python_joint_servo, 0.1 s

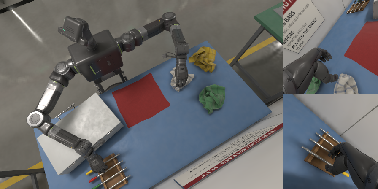R joints 90 49 -98 86 63 -51 45, 608 -277 908, 0 0 -100, 100 5 0, 30, tips 15 24 124, 21 69 125, 4 70 125, -13 69 122, -28 72 110. L joints 93 95 -77 116 98 -65 -3, 383 402 1042, 0 -1 -100, -91 42 0, 60, tips 15 -9 124, 21 -84 126, 4 -85 125, -12 -85 122, -27 -83 111. Torso joints 286. Base. Camera 741 12 2019, -36 13 -92, 47 88 -6
right.servo_j([1.576, 0.860, -1.706, 1.495, 1.108, -0.892, 0.784])
right.gripper.move(0.030)
right.move_thumb(0.015, 0.024, 0.124)
right.move_index(0.021, 0.069, 0.125)
right.move_middle(0.004, 0.070, 0.125)
right.move_ring(-0.013, 0.069, 0.122)
right.move_little(-0.028, 0.072, 0.110)
left.servo_j([1.629, 1.662, -1.339, 2.032, 1.718, -1.140, -0.052])
left.gripper.move(0.060)
left.move_thumb(0.015, -0.009, 0.124)
left.move_index(0.021, -0.084, 0.126)
left.move_middle(0.004, -0.085, 0.125)
left.move_ring(-0.012, -0.085, 0.122)
left.move_little(-0.027, -0.083, 0.111)
torso.move(0.286)
base.move(0.000, 0.000, 0.000)

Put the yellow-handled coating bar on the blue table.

right.servo_j([1.569, 0.861, -1.706, 1.493, 1.102, -0.886, 0.786])
left.move_thumb(0.015, -0.010, 0.124)
left.move_little(-0.027, -0.087, 0.110)
